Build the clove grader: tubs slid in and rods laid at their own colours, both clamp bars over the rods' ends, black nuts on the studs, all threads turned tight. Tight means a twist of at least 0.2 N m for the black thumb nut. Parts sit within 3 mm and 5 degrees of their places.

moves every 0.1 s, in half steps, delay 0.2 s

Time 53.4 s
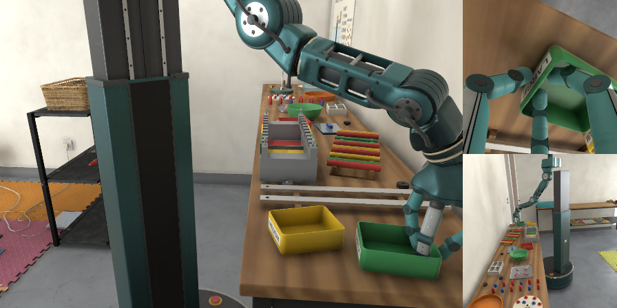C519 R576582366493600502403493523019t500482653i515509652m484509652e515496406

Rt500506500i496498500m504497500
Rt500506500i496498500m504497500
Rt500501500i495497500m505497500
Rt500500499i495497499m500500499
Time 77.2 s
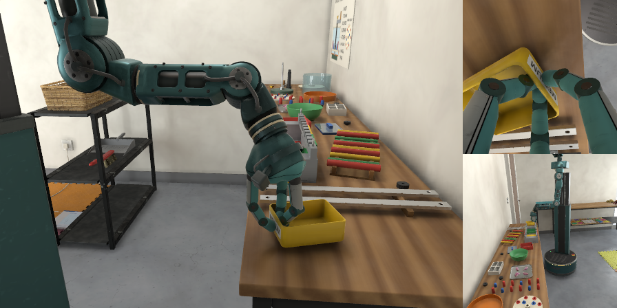C519 R519573383507600501437504577000t500493651i509505653m494503652e438513406

R500398500
R500416500
R501442501
R503470500
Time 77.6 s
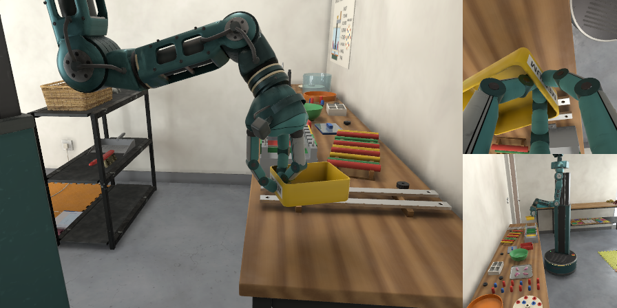C519 R518553383507600501437504577000t500493651i509505653m494503652e440513406

hold
hold
hold
B500500502
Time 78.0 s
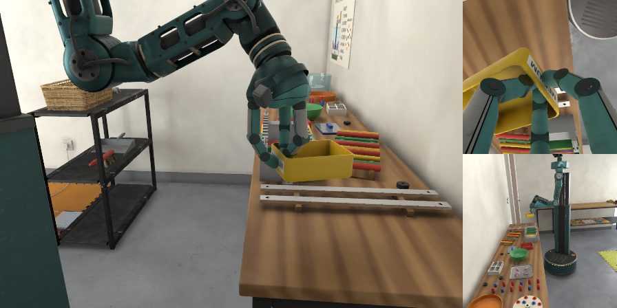C519 R519549383507600501437504577000t500493651i509505653m494503652e442513405

B500500507
B500500514
B500500522
R499500501500498500500 B500500529
